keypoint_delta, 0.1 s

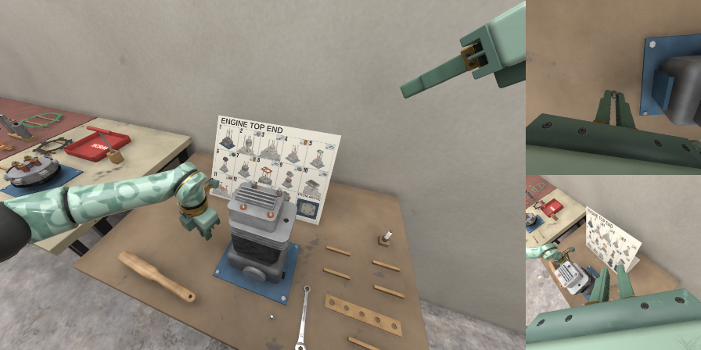R 232 96 312, -40 70 59, 82 -1 57, 15. L -169 515 320, 2 100 -2, 80 -2 -60, 10. Base. Head 0 41. Camera 567, 0 66 75, 100 0 0

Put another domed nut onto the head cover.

R500500500 L501448491515495495529499481 B500500500
